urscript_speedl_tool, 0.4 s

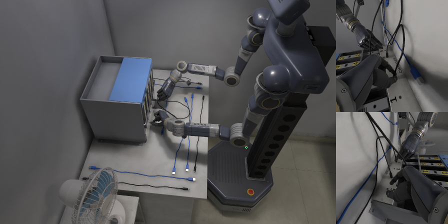R -76 1169 1089, -72 69 1, -6 -5 -100, 9, tips 14 29 125, 15 64 125, 6 44 74, -10 40 66, -22 39 60. L -101 1185 910, -80 59 15, -16 2 -99, 0, tips 17 -37 124, 17 -57 126, 7 -45 63, -10 -43 56, -22 -42 51. Base. Camera 1234, -1 77 64, 100 2 0

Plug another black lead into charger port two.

speedl(in_tool([0.000, 0.000, 0.001, 0.00, 0.00, 0.00]), a=5) # right
rq_move(230) # right
set_thumb([0.000, 0.000, 0.000]) # right
set_index([0.000, 0.000, 0.000]) # right
set_middle([0.000, 0.000, 0.000]) # right
set_ring([0.000, 0.000, 0.000]) # right
set_little([0.000, 0.000, 0.000]) # right
speedl(in_tool([0.010, -0.003, -0.007, 0.00, 0.00, 0.00]), a=5) # left
rq_move(255) # left
set_thumb([0.000, 0.032, 0.012]) # left
set_index([-0.004, -0.030, 0.013]) # left
set_middle([0.000, 0.000, 0.000]) # left
set_ring([0.000, 0.000, 0.000]) # left
set_little([0.000, 0.000, 0.000]) # left
set_base([0.000, 0.000, 0.000])
